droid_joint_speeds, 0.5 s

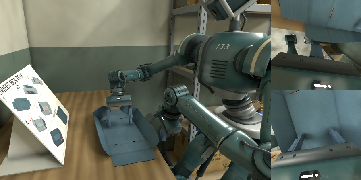R joints 51 43 -57 102 -102 81 -39, 453 -137 16, 2 39 -92, 100 -4 0, 85. L joints 45 37 -61 127 -116 87 75, 328 48 26, 2 -37 -93, -3 -93 37, 0. Torso joints 336. Base. Camera 618 655 410, -27 -92 -29, -96 28 0

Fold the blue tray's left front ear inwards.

[0.00, 0.00, 0.00, 0.00, 0.00, 0.00, 0.00, 0.23, 0.03, 0.05, 0.06, -0.12, 0.08, -0.04, -0.13, 1.00, 0.000, 0.000, 0.000, 0.000]
